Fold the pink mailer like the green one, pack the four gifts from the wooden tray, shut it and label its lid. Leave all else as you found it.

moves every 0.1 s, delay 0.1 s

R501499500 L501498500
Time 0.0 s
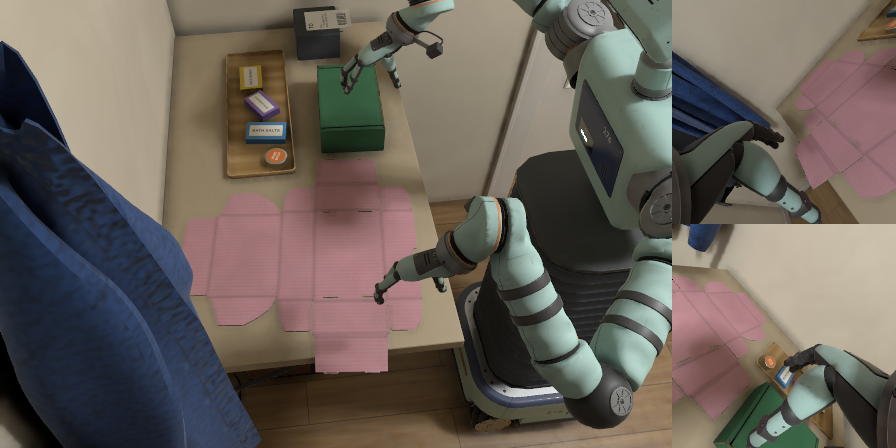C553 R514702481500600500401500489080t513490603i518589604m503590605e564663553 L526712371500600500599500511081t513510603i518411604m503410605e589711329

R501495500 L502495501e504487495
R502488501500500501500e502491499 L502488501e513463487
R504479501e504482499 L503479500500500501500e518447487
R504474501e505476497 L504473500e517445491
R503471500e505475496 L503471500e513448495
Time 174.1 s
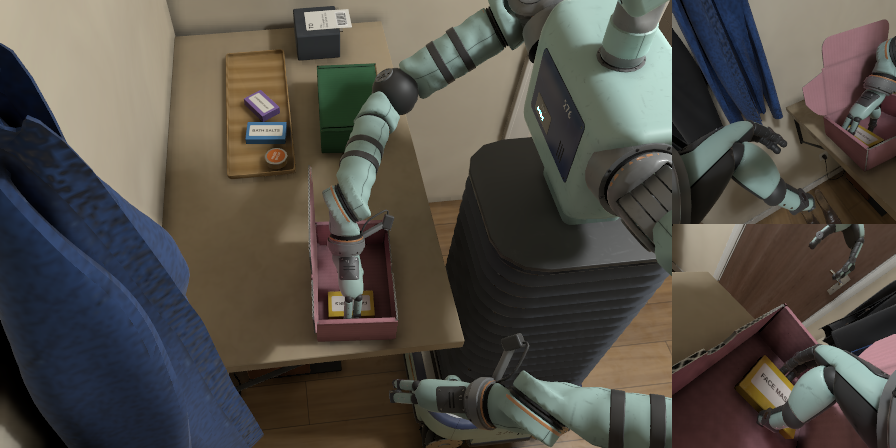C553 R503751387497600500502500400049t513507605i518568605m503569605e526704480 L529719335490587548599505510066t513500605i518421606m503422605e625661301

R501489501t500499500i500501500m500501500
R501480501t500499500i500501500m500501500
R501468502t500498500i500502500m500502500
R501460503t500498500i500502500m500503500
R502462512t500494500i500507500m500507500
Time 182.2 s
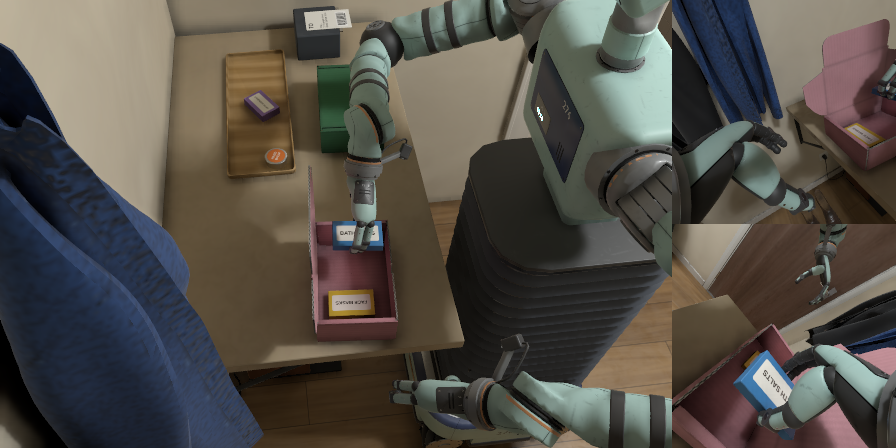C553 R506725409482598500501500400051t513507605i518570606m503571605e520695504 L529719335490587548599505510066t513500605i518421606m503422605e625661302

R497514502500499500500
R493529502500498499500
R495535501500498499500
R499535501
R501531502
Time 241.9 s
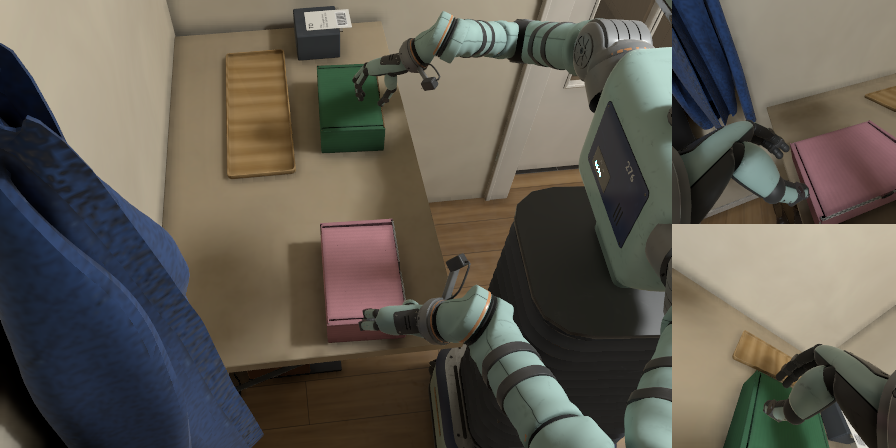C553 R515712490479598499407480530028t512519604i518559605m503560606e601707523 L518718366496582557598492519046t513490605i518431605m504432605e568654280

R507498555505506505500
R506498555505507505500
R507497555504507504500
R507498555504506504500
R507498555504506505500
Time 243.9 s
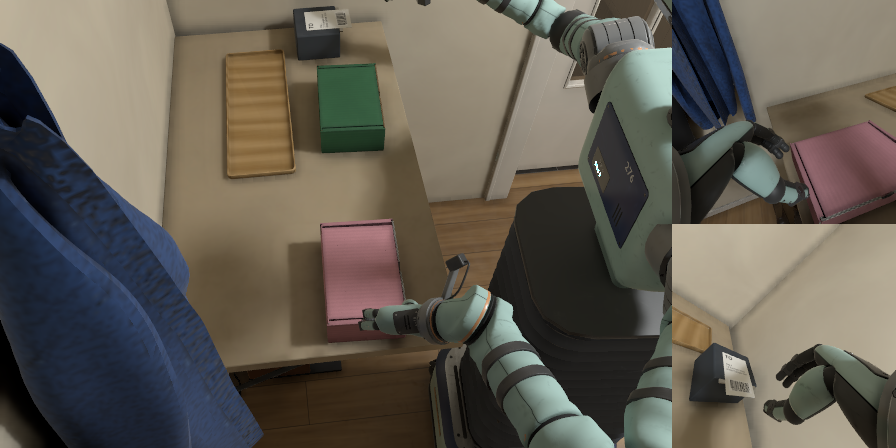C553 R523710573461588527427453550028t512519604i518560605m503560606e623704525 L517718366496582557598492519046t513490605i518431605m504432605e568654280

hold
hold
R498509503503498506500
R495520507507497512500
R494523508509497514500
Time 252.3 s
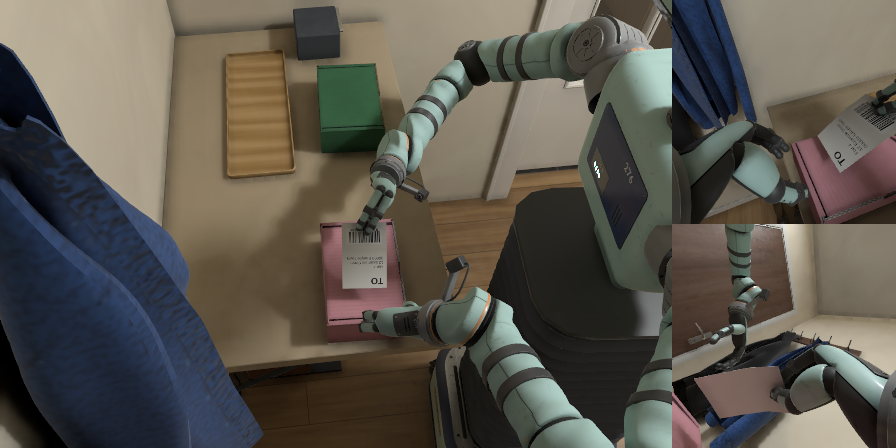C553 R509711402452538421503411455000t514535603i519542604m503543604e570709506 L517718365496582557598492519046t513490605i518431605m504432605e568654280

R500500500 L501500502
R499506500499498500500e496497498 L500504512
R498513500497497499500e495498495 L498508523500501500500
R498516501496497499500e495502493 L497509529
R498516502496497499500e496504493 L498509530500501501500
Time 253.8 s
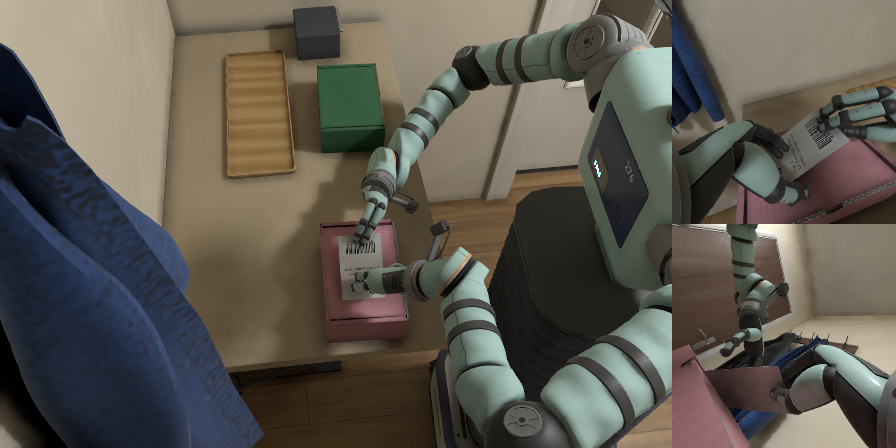C553 R507724405457534417504408460000t514535603i518542604m505543604e569710504 L515730390496582557598492518046t513490605i518431605m504432605e549670299

R501495499t500499500i500501500m500501500 L501508500
R501494499t500499500i501501500m500502500 L501509500
R501494498t500498500i501502500m500503500 L501509500
R501494498t500498500i501503500m500502500
R501494499t499496499i501508500m500507500
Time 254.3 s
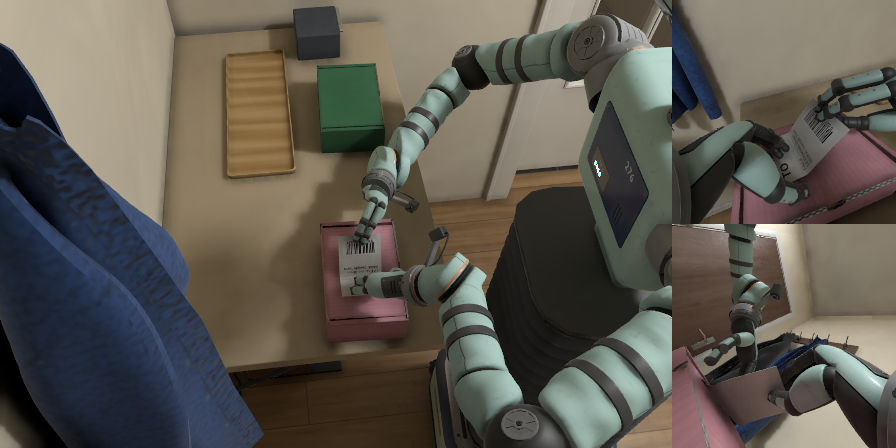C553 R507723404457535417504409460003t515529604i519544604m505546604e568710504 L515734390496582557598493517045t513490605i518431605m505433604e550673299

Rt498492500i500512501m500511501 Lm498498501
Rt497491500i499511501m499510501
Rt497492500
Rt497494500i499503500 L501502500m498497502
Rt498496500 Lm497497502
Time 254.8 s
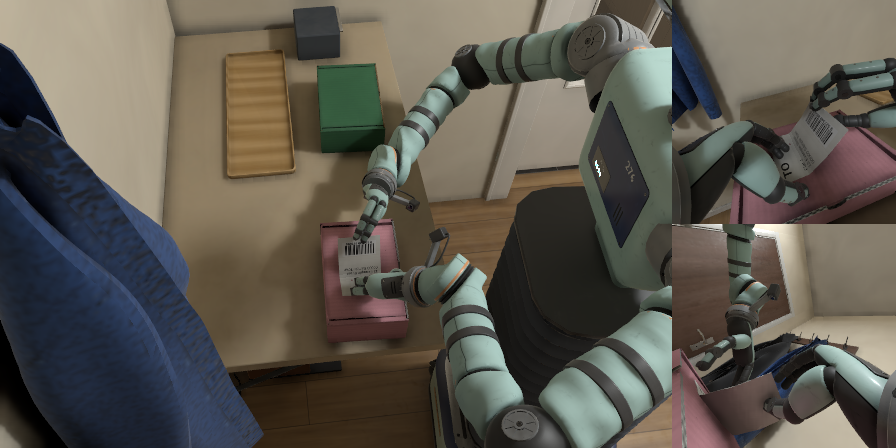C553 R507722404457534417504408460025t513519604i518556605m504557605e568709504 L515734390496582557598493517045t513490605i518431605m504433604e550673299

hold
R500500503
R500501507t499500500 Lm497496502
R500501511t499501500
R500499514t499503500 L502502501m497495502
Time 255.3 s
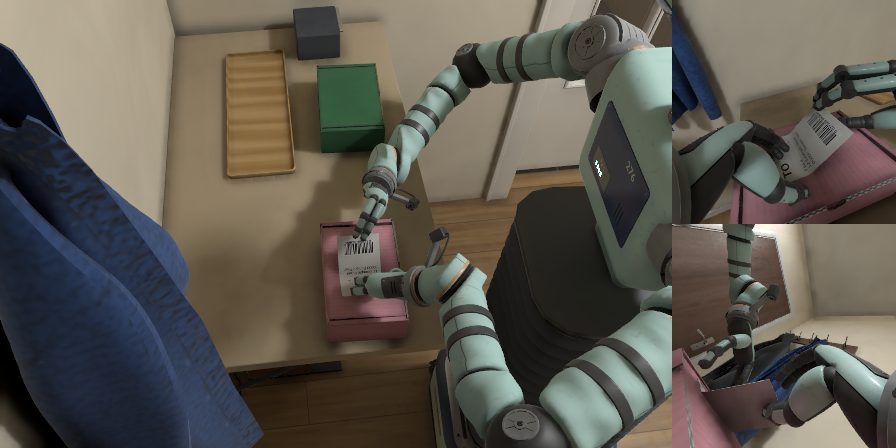C553 R507723406457535417504408460030t513514605i518557605m504557605e569709505 L515734390496582557598493517045t513490605i518431605m504433605e550673299

R500497516t498505500 L502496507e494495507
R500496518500501499500t498506499 L501490515m498494502
R499490524500503493500t499505499 L499491522
R499483531501505488500 L499495524m501501499
R500481532501507485500t500502500 L501504516m502503499e495513514
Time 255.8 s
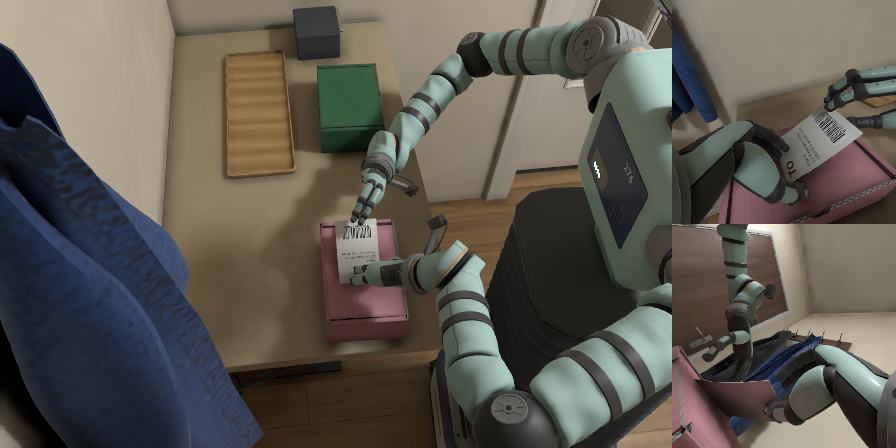C553 R506720417457538418496409460025t511520604i518557605m504557605e574702515 L514731397497582557598492517047t513490605i518431605m501428607e545672306

R500481530501508484500 L502511507e501520505
R499483527502508482500t501501501 L502508501m501502499e503516501
R498484524502509481500
R498485523501510480500t501500500 L501503499
R499486523501510480500
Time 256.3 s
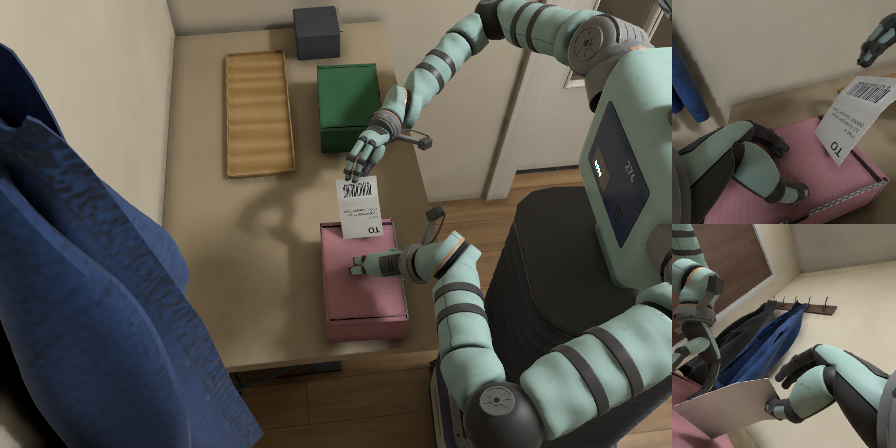C553 R505712434460555426460418460023t512521605i518557605m504557605e582689526 L515734400496582557598493517046t513490605i518431605m504431605e545678308

R499485523502509480500t501499500
R499486521502509481500 L502501500
R499491513501506489500t501499500 L501494506m498501502
Rt500499500 L501488513
R500498500500500500500t500499500 L500488518
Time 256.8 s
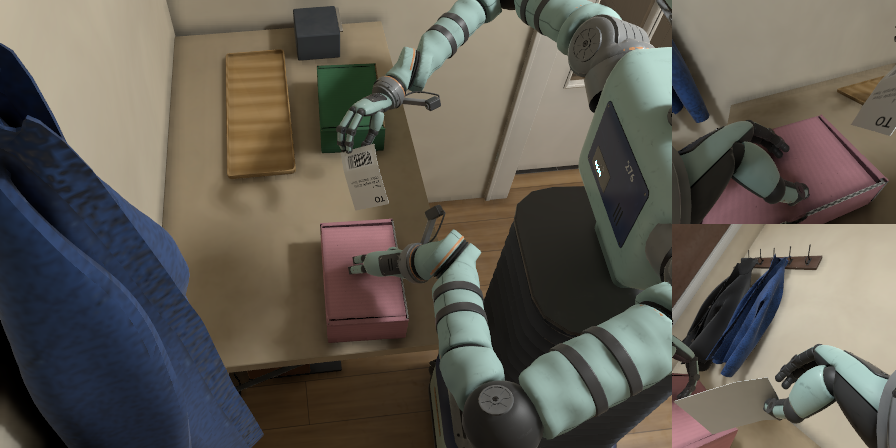C553 R505707444469567433432435466024t513520604i518557605m504557605e586679530 L514733402496582557598492517046t513490605i518431605m503431606e544677310

Rt500499500 L500494521m501500500
Rt500499500 L500505515
L501513506m501499499
L501510500
hold
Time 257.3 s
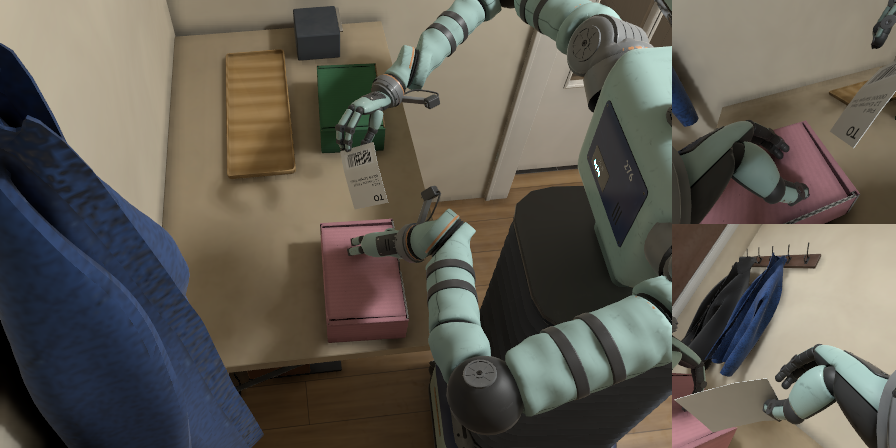C553 R505706444469567433432435467025t513519604i518557605m504557605e586678530 L514734410496582557598492517045t513490605i518431605m504432605e542680316

hold
Lm498499501
hold
L502500499e499497501
L502495497m498499502e499493499
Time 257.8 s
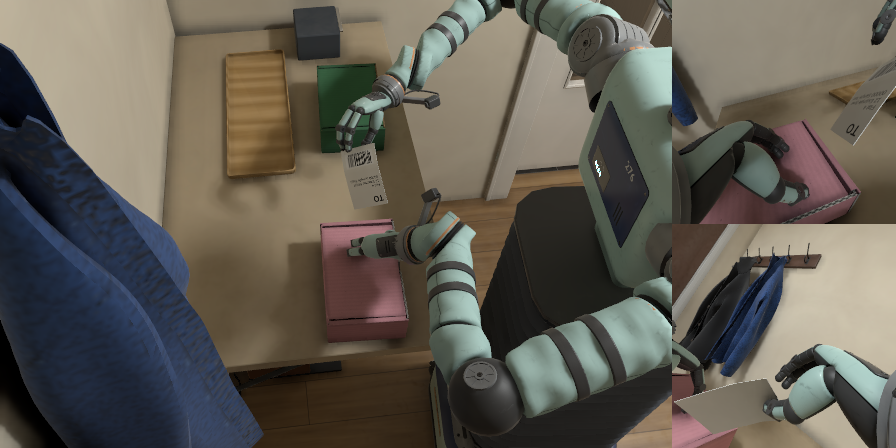C553 R505707444469567433432435466025t513519604i518557605m504557605e586678530 L514734410496582557598493517045t513490605i518431605m504432604e542680316

L501489496e499491496
L501485495e499489496
L502483492m500500499
R502498499 L503479479m501500499
L503476464
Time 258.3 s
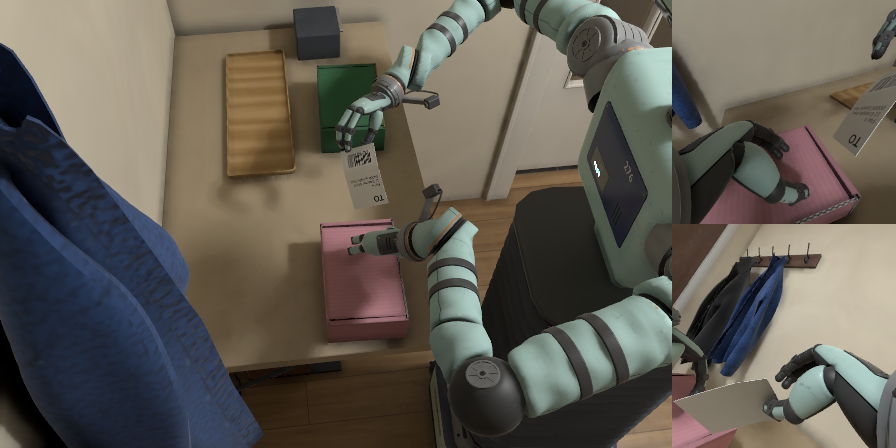C553 R505707444469567433432435466025t513519604i518557605m504557605e586678530 L514728407497582557598492517046t513490605i518431605m503431606e543673311

Rt499501500 L503475456
L503477455e523474460
L500482454e527475462
L498486453
L497488452
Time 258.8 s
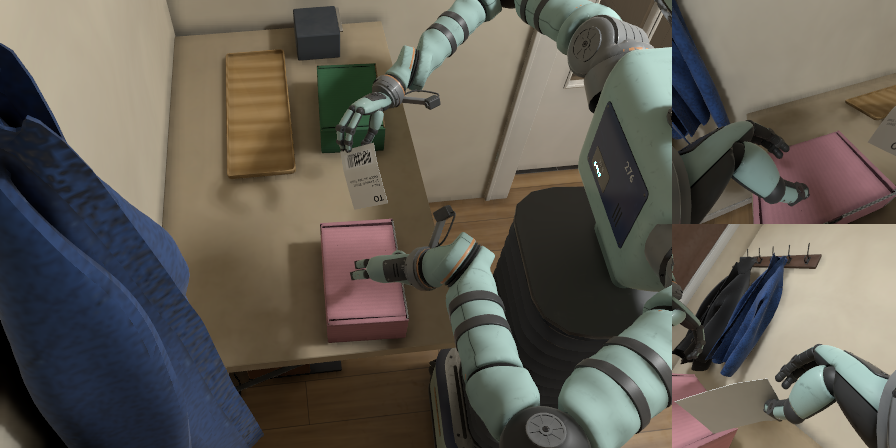C553 R505706444469567433432435466024t512520604i518557605m504557605e586678530 L514716383496582557598492517046t513490605i518431605m504431605e557660289

L496488452
Rt501500500 L496488452
L497489456
Rt501499500 L498492473
L500496491
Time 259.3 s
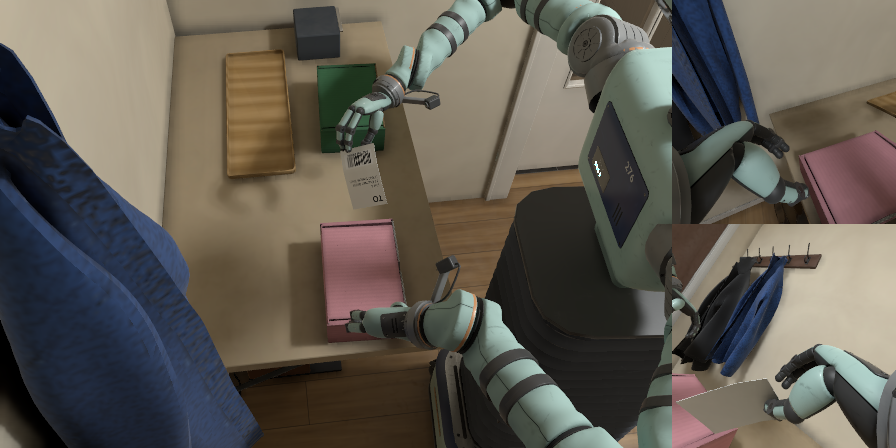C553 R505706444469567433432435466024t513520604i518557605m504557605e586678530 L512711358496582558598492517046t513490605i518431605m504431605e575652276

hold
hold
hold
L501499500
hold
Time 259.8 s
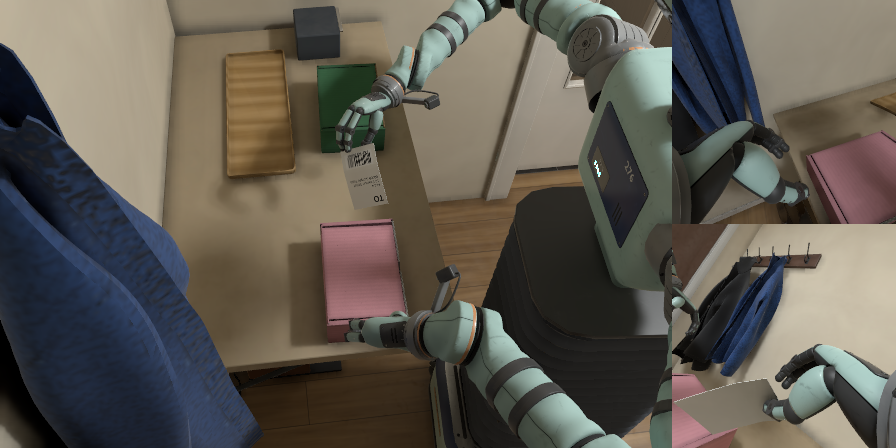C553 R505707444469567433432435466025t513519604i518557605m504557605e586678530 L512711357497582557598492517046t513490605i518431605m504431605e575652276

R502499500
hold
Rt500501500
hold
hold
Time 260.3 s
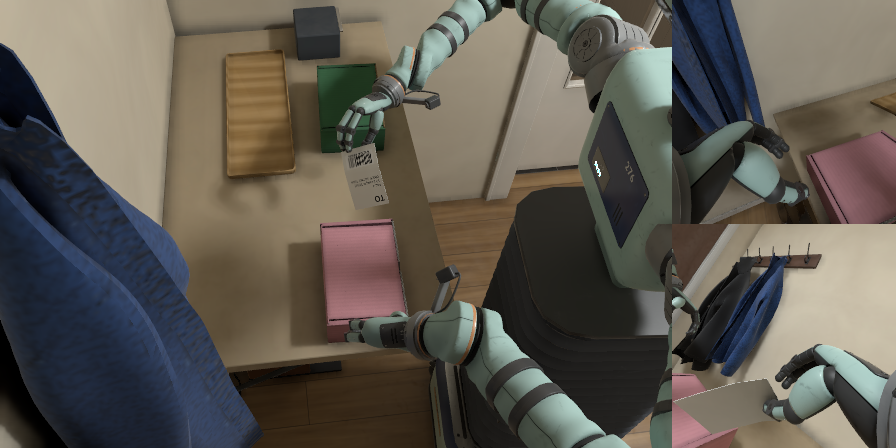C553 R505707444469567433432435466025t513519604i518557605m504557605e586678530 L512711357497582557598492517046t513490605i518431605m504431605e575652276

L503508522e480509511
L505518544e462521522
L505521552500499500500e457529530
L505521552e460530533
Rt499500500 L507521551e463530539
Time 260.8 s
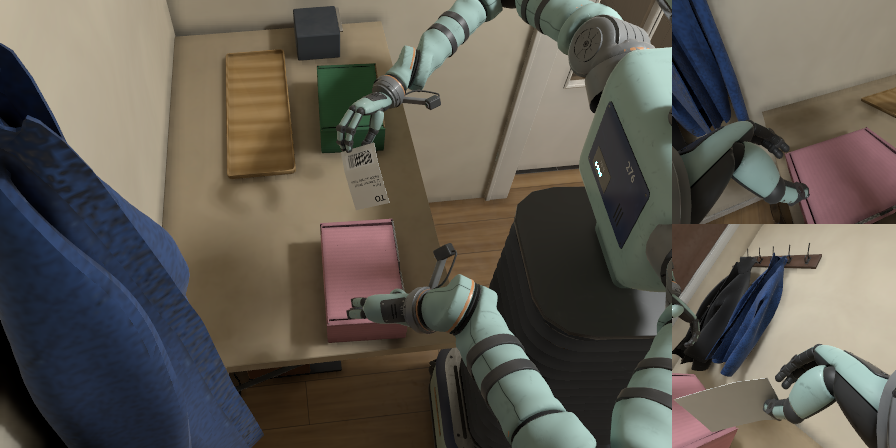C553 R505707444469567433432435466024t513520604i518557605m504557605e586678530 L513719375497582557598492518046t513490605i518431605m504431605e558663288

L507520548
L504521532
L502521518
Rt500499500 L501512517
L500504521
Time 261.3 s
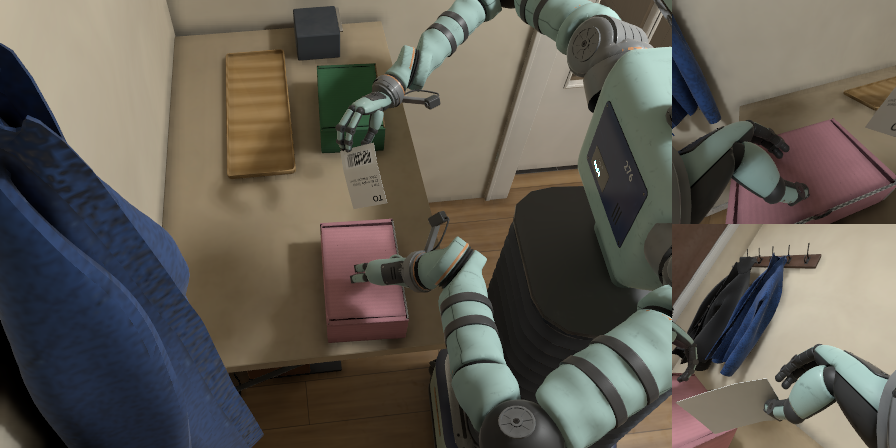C553 R505707444469567433432435466024t512520604i518557605m504557605e586678530 L515731395497582557598492518046t513490605i518431605m504431605e548676303

L499506516e492507517
L500511507e497507509
L501508502
hold
L502502499
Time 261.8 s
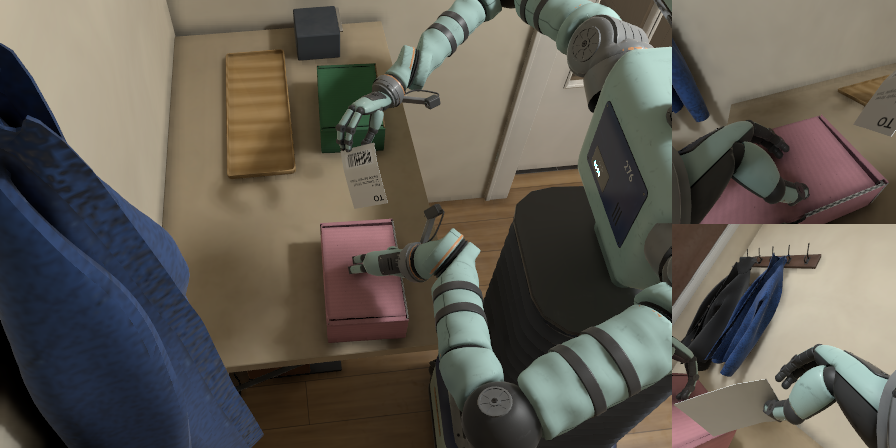C553 R505707444469567433432435466025t512519604i518557605m504557605e586678530 L514734401496582557598493518045t513490605i518431605m504432604e546679308

Rt501500501
Lm498500502
L501500500
R501498499 L501494506m498499502
L501489513
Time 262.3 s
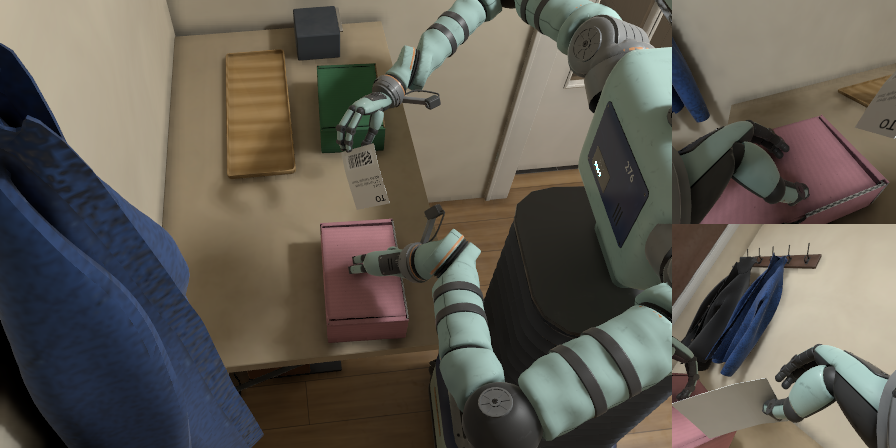C553 R505707444469567433432435466025t513519605i518557605m504557605e586678530 L514734401496582557598493518045t513490605i518431605m503432605e545679309

L500488519
Rt500500499 L500493520m501500499
L500504514
L501513506
L501510500
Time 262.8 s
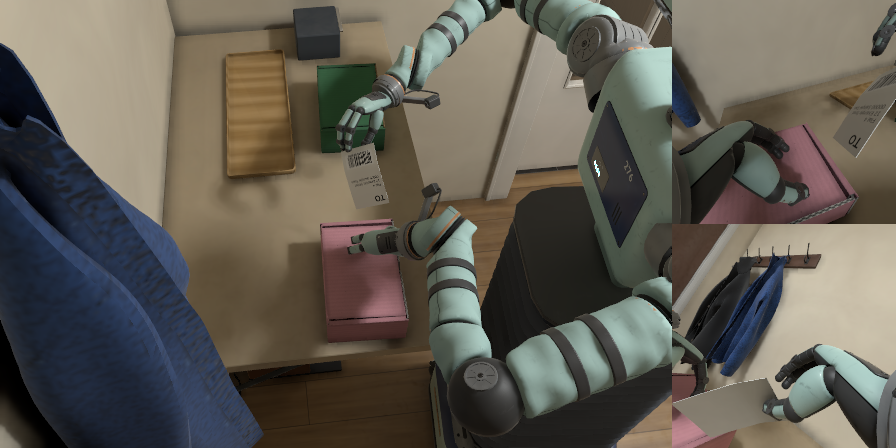C553 R505707444469567433432435467025t513519605i518557605m504557605e586678530 L514733410496582557598492518046t513490605i518431605m503431605e542681317

L501503498
hold
hold
Lm498499501
L502500500
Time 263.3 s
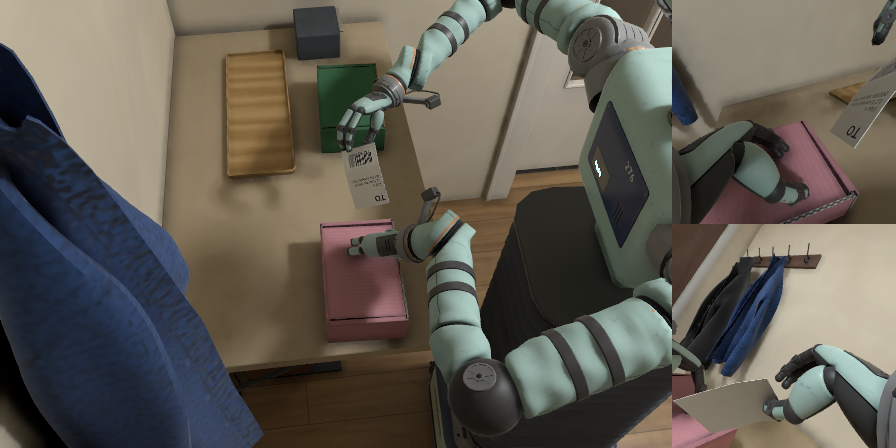C553 R505707444469567433432435466025t513519604i518557605m504557605e586678530 L514734410496582557598493518045t513490605i518431605m505432604e542682317

Rt499501500 L501494505m498499502e496494507
L501488512m498499502e494491513
L500488519m499500501e493494518
L500493521m500501499e494499520
L500505514m501501499
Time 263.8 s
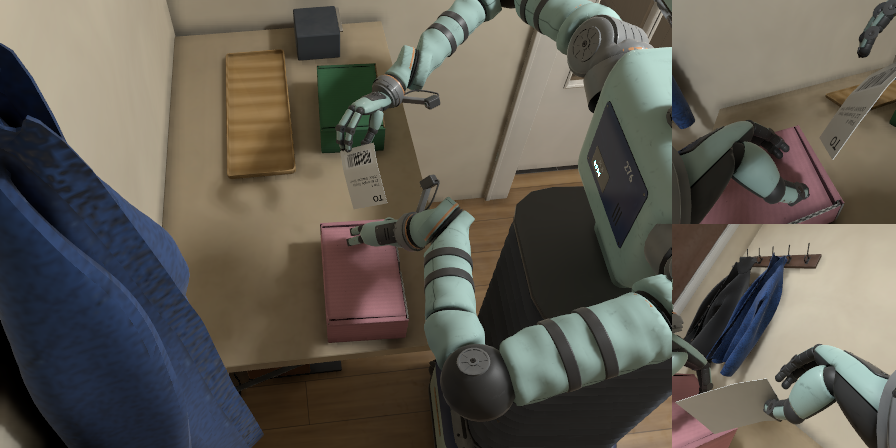C553 R505707444469567433432435466025t512520604i518557605m504557605e586679530 L514731417496582557598492518046t513490605i518431605m502431606e540679324

L500513505e503516507
L501510500e504515502
Rt501500500
Lm499499501
Rt501499500
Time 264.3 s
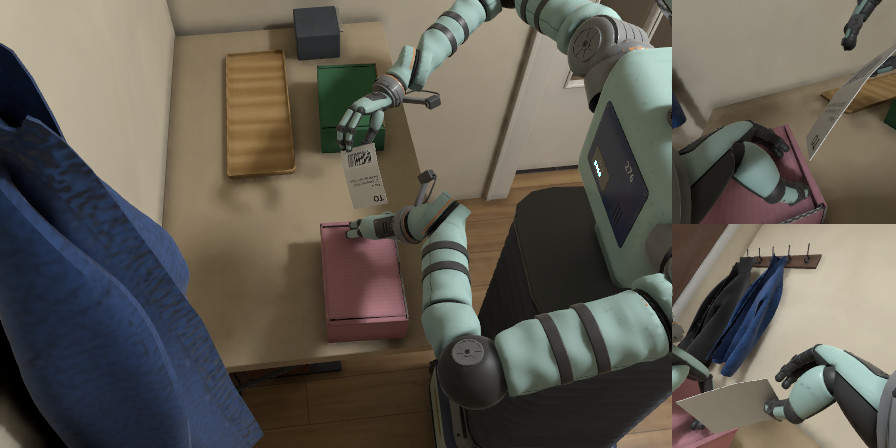C553 R505706444469567433432435466024t512520604i518557605m504557605e586679530 L513734420496582557598493518045t513490605i518431605m505432605e540684326

Lm498499501
L501501499
L501495498e502504498
L501489496m498499502
L502485495m499500501
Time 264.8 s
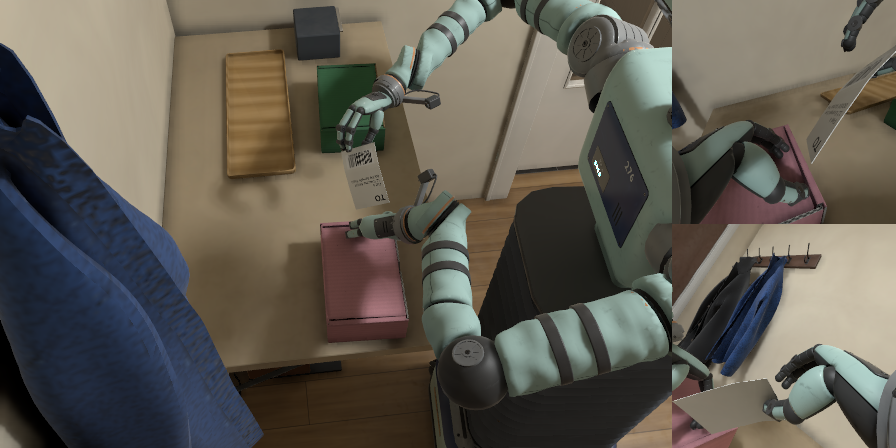C553 R505707444469567433432435466025t513519604i518557605m504557605e586678530 L513733420496582557598492518046t513490605i518431605m503431605e541684325

L502483492m500501500
L503481474
L504479455
Rt500501500 L505479447e516478450
L505480445e521475450
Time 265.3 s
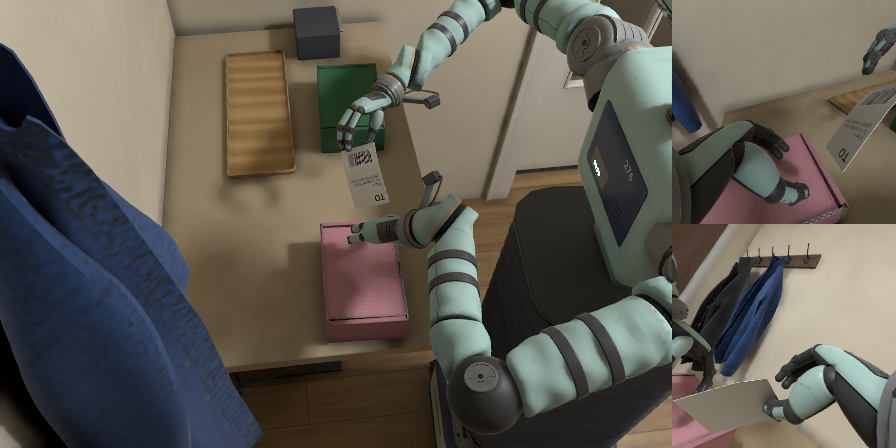C553 R505707444469567433432435466025t513519604i518557605m504557605e586678530 L514723406496582557598492518045t513490605i518431605m503432606e545676308

L502482444e528477450
Rt499500501 L500483444e534476451
L498485444e538475455
L497486445e540476462
L496486445e542475467
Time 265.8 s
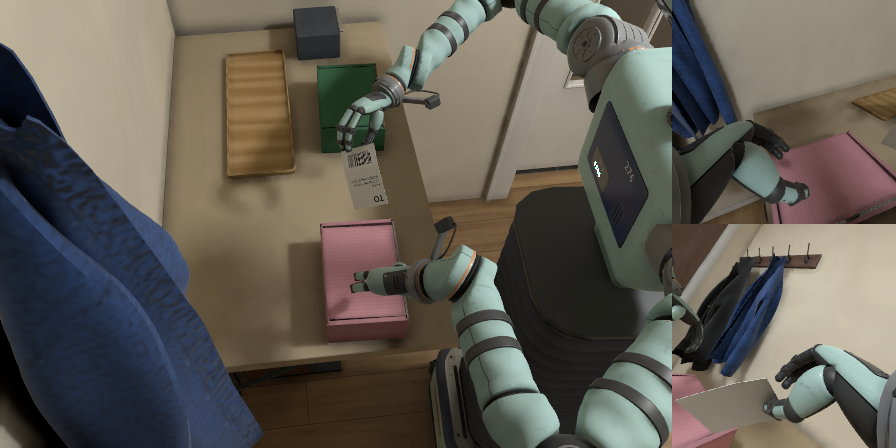C553 R505707444469567433432435466025t512519605i518557605m504557605e586678530 L514715375496582557598492518045t513490605i518431605m503432606e564663282

L497487449e539476475
Rt500500499 L499492468
hold
hold
L500499501
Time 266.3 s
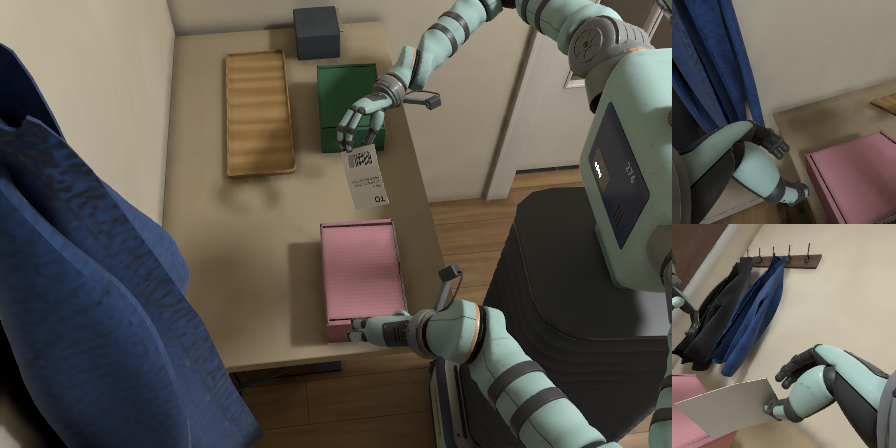C553 R505706444469567433432435466025t512519605i518557605m504557605e586678530 L513711358496582558598492518045t513490605i518431605m503432606e576656275

hold
hold
hold
hold
hold
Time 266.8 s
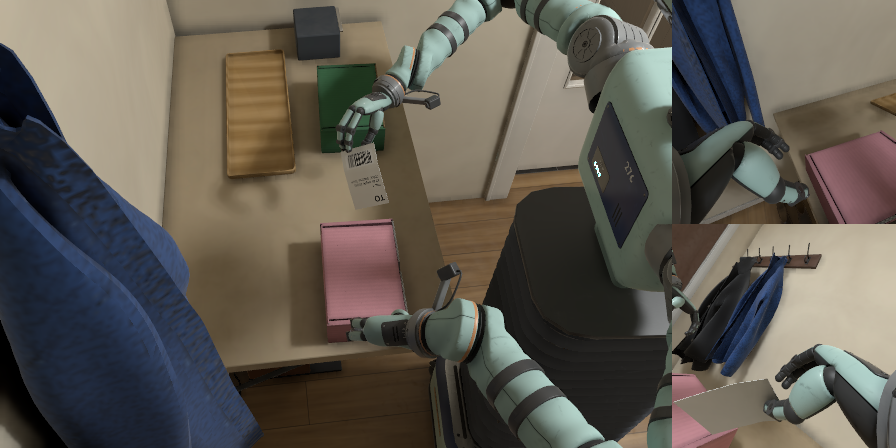C553 R505706444469567433432435466025t512519604i518557605m504557605e586678530 L513711358496582557598492518045t513490605i518431605m503432606e576656275

hold
Ri500496500m500495500
hold
Ri500495500m500495500
Ri500495500m500495500
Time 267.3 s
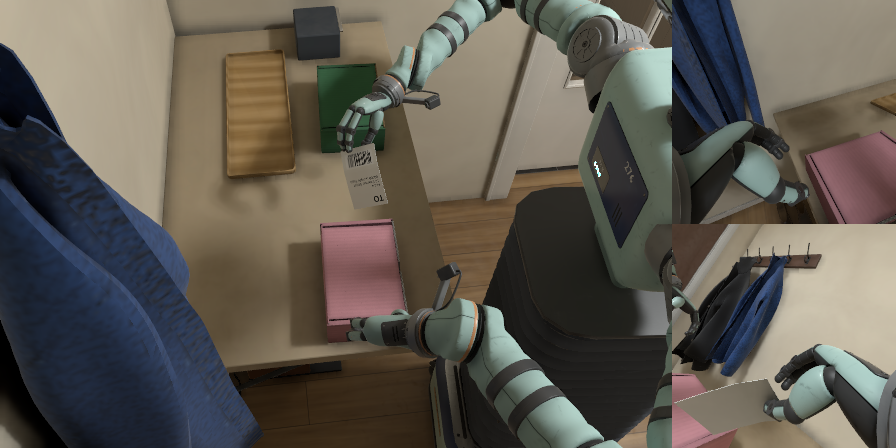C553 R505707444469567433432435466021t512519604i518554605m504553605e586678530 L512711358496582557598492518045t513490605i518431605m503432606e576656275

Ri500495500m500495500
Ri500495500m500495500
Ri500495500m500495500
Ri500495500m500495500
Ri500495500m500495500
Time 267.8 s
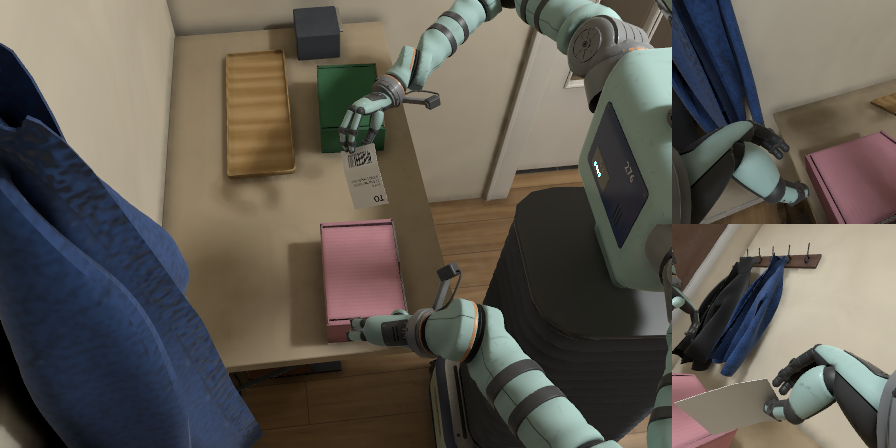C553 R505707444469567433432435466015t512519604i518547605m504546606e586678530 L512711358496582557598492518045t513490605i518431605m503432606e576656275

Rt501503500i500498500m500499500
Rt501510498i499496498m500499498
Rt502517496i499493496m500497497
Rt502520494i499490495m500495497
Rt501514495m500496498
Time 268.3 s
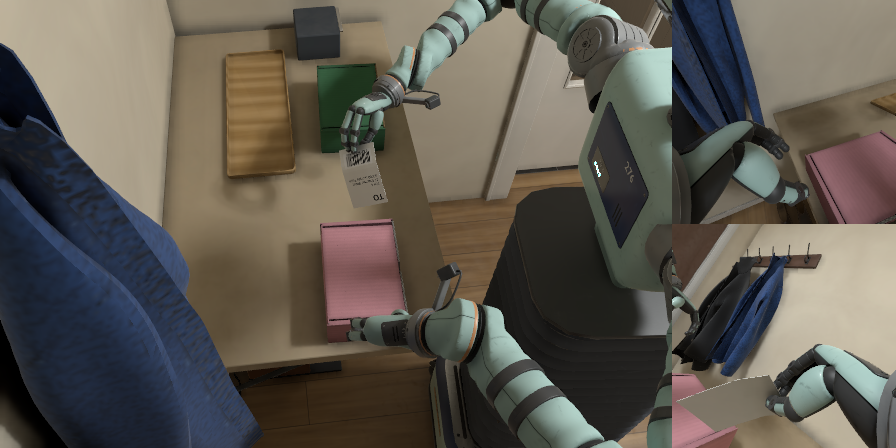C553 R505707444469567433432435466000t514530603i517540603m504542604e586678530 L512711358496582557598492518045t513490605i518431605m503432606e576656275

Rt501513495i499491496m500495498
Rt501512496i499490496
R502499493500498503500m500495499
R503501480499495510500t501513495i501489495
R503503471499493515500t501514495i500488495m501495499
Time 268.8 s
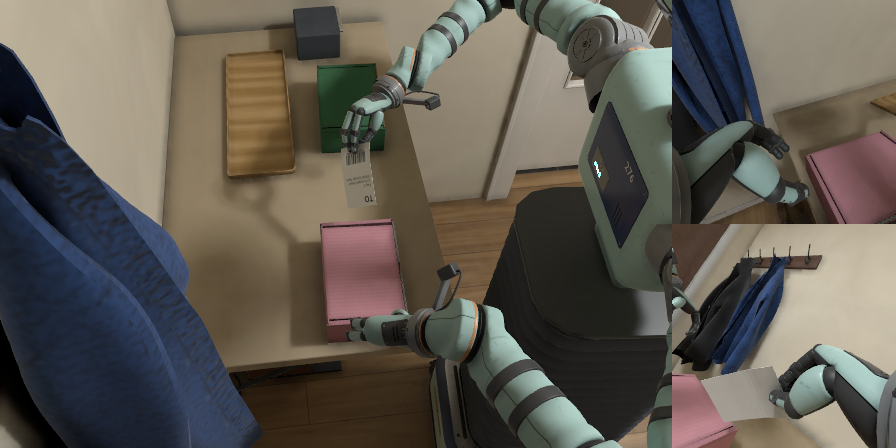C553 R505707442468566432435432465000t513531603i516539604m503540604e585683529 L513711358496582557598492518045t513490605i518431605m503432606e576656275

R504504469499493516500m501495498
R504503469498493515500t501515495m501494498
R504503469498493515500t501516494m500494497
R504503469499492516500
R503503469499492516500
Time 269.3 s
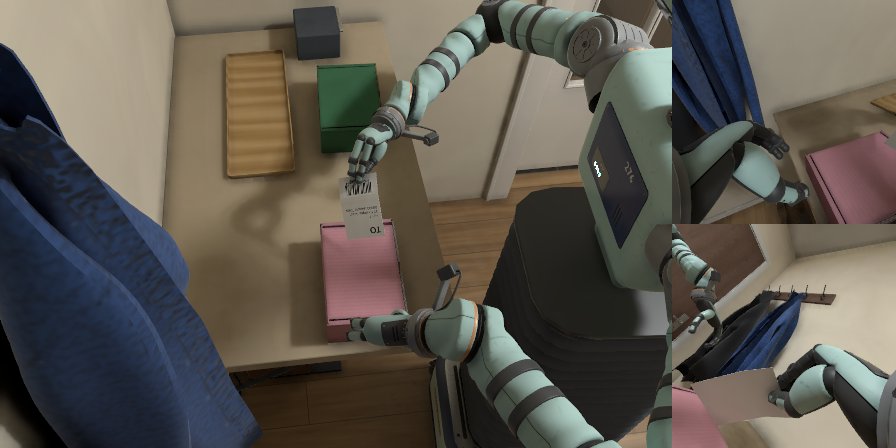C553 R506709424460553425463416460000t514531603i518538604m505539605e578697520 L512711358496582557598492518045t513490605i518431605m503432606e576656275

R503503469499493515500
R503503470498493515500
R503503470498492515500
R503503470499492515500
R503502477499495512500
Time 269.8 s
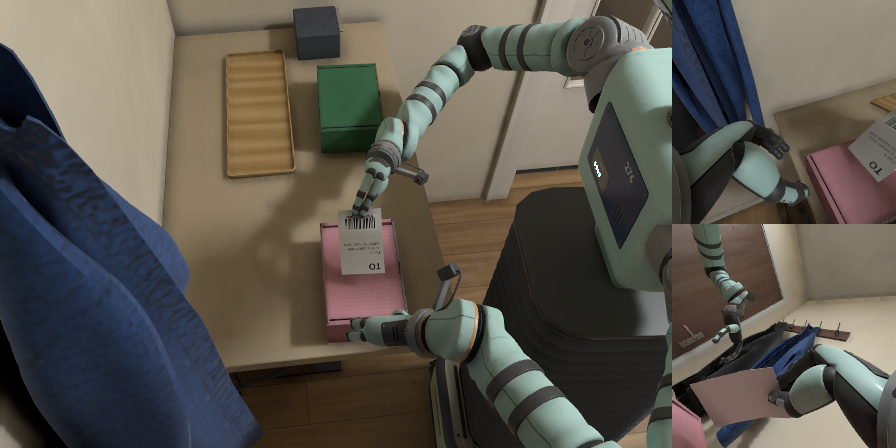C553 R507711407458538418496409460000t514531603i518538604m505539605e568705508 L512711358496582557598492518045t513490605i518431605m503432606e576656275

R503500490
R502499498500499501500
hold
hold
R501505503500498501500 L504508516
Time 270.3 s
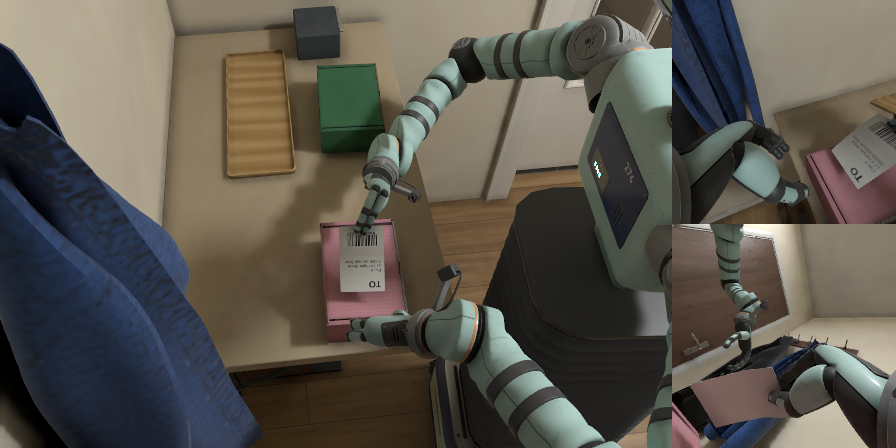C553 R508712402458534416505408460000t514531603i518538604m505539605e566706506 L513711358496582557598492518045t513490605i518431605m503432606e576656275

R501511504500496502500 L507517532
R500513504499496502500 L508519538500499500500
R501513504499496502500 L507519538
R502512505 L505519537
R501511506 L503519537e473525529
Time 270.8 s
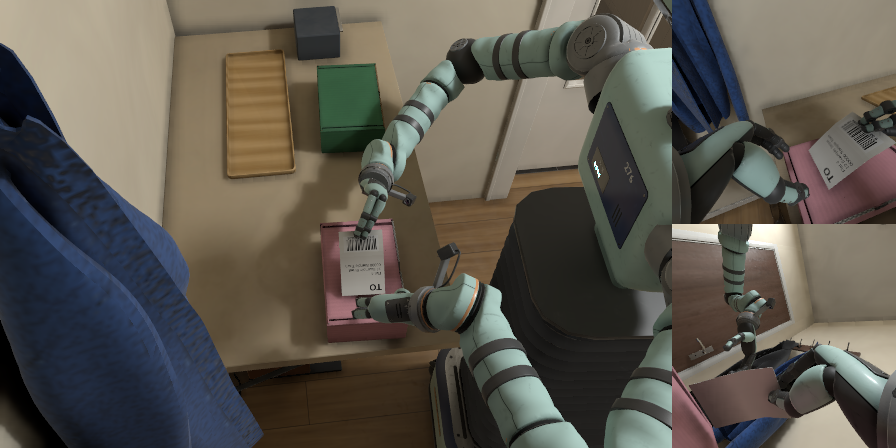C553 R508718404462532413510408462000t514531603i518538604m505539605e565706504 L515720375496582557598492519045t513490605i518431605m503432606e561670286

R501511507 L501520536
R501510508 L500521533
R501506505 L500518521
L500512508
L501510500
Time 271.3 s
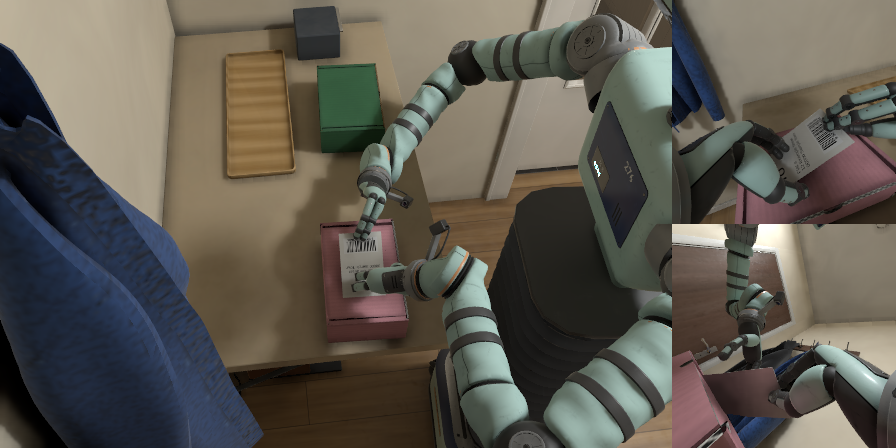C553 R508724407462532413510408462000t514531603i518538604m505539605e566707505 L515732391496582557598492519045t513490605i518431605m503432606e553682298

L502509498
Rt502516493 Lm500499500
L501504500m499497501
hold
Lm499496502
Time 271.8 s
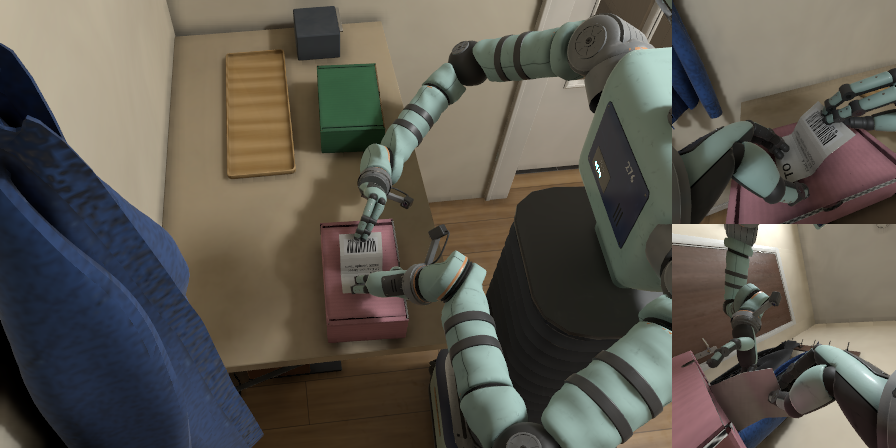C553 R508724407462532413510408462000t514530603i517538604m505539605e566707504 L515734391495582557598493519044t513490605i518431605m505434604e553684298

Lm498495502
hold
Lm498494502
Lm497494503
Lm497493503
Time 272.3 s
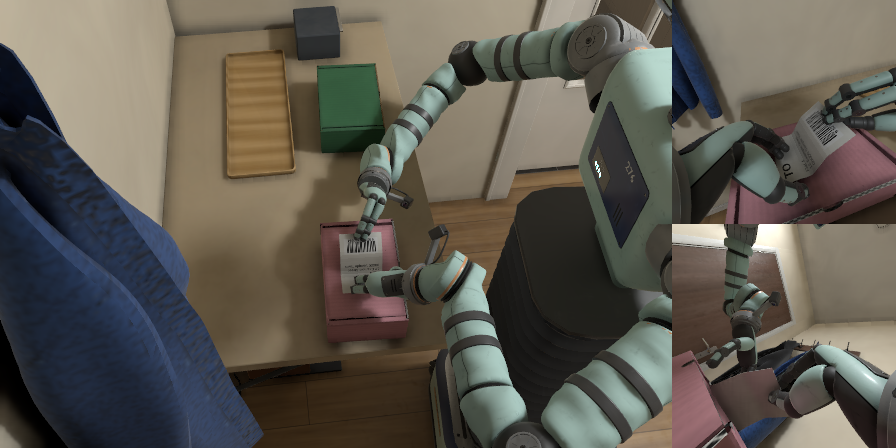C553 R508724407462532413510408462000t514530603i517538604m505539605e566707504 L515734391495582557598493519044t513490605i518431605m504434604e553684298

hold
R500498501 Lm497493502
Rt503516494m499493496 Lm497493502
Lm497493502
hold
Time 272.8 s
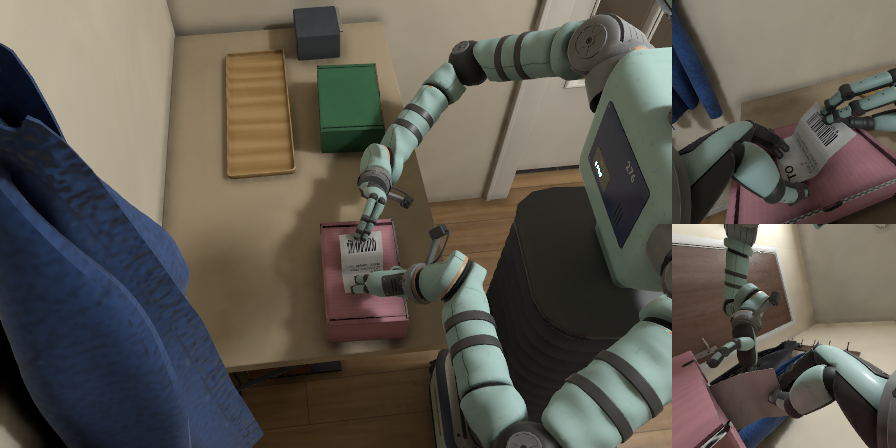C553 R508724407462532413510408462000t514530603i517538604m503539605e566707504 L515734391495582557598493519045t513490605i518431605m504432605e553684298

hold
R500497500t502513496i499493497m502495497
R500495499t501505499i500498499m501498499 Lm496493502
R500494499t500499500i500501500m500501500
R500494499i500502500m499502500
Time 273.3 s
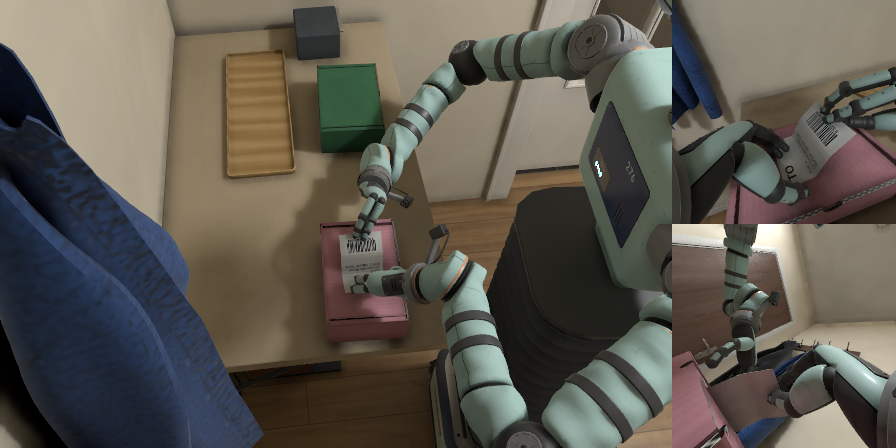C553 R508723407462532413510408462000t514528604i518537604m503539605e566707505 L515734391495582557598493519045t513490605i518431605m504432605e553684298

R501494498t499500499i500505501m499503500
R501495498t499500499i500506501m499503500 L501504499
Rt499497499i501511500m499507500
R500498500t499491500i501520501m500512500
R500498500t498490500i501517501m501514500 Lm497493503
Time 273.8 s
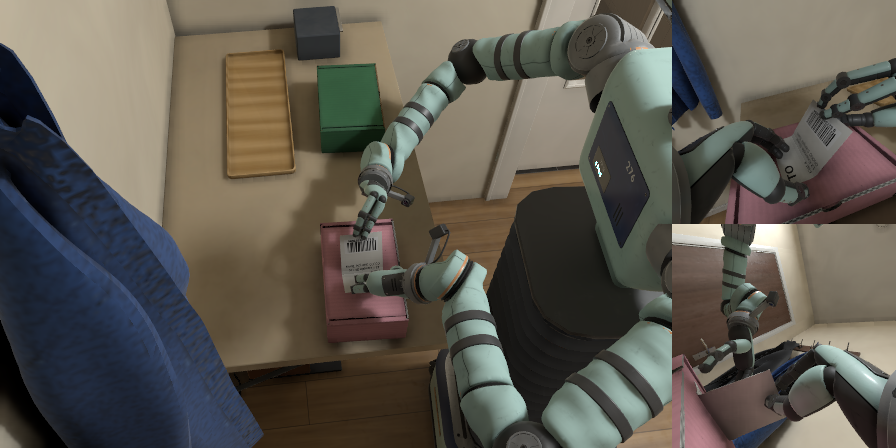C553 R508721406462532413510408462007t514523604i517542605m501545605e566707505 L515734391495582557598493518046t513490605i518431605m503431605e553684298

R500499500t498490500
R500501503t498492500i500505500m502506500
R499504507t498495500
R499503509
R499500510t498499500
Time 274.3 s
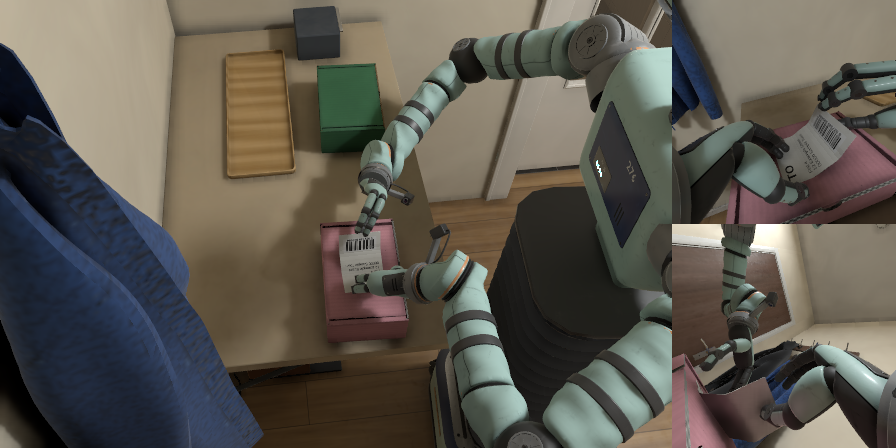C553 R508722408462532413510408462033t513512604i518557605m503557605e567706506 L515733391494582557598494519046t513490605i518431605m503431606e553684298

R499499510t498501500 Lm497493501
R500499510t500505500 Lm497493501
R500500509t501507500
R500499510t501507500
R500496512t501507500 L501504499500500498500
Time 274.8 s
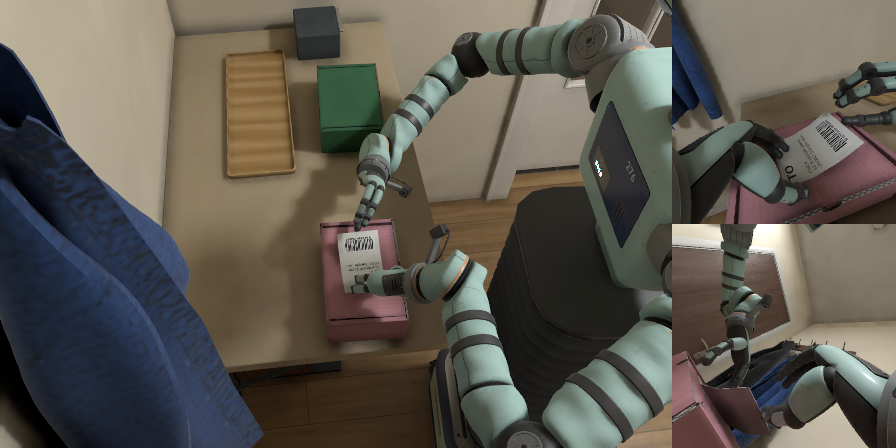C553 R508723414462532413510408462029t512515604i518558605m504558605e568704509 L515733391495582557598494519046t513490605i518431605m503431605e553684298

R499494513
R499495509e499492505
hold
hold
hold
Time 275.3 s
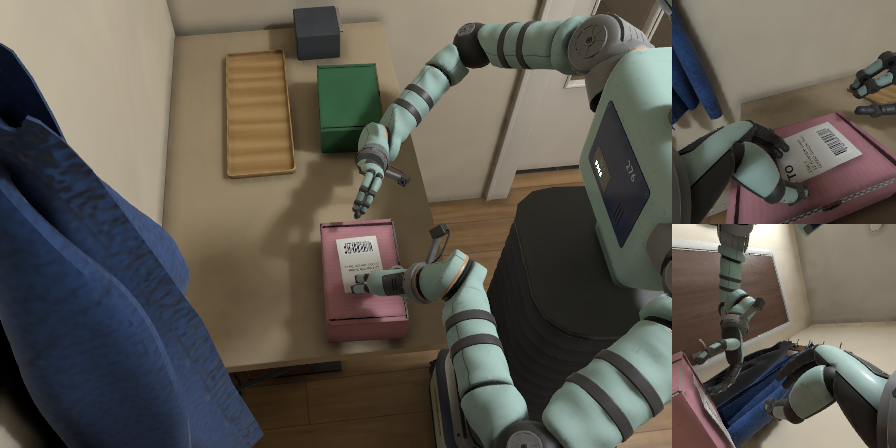C553 R507721419462532413510408462024t513521604i518558605m504558605e568701511 L515733391495582557598493518046t513490605i518431605m503431605e553684298

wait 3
R500499498
Lm497494502
hold
Lm497495501
hold
R500493508501502494500 L500501499
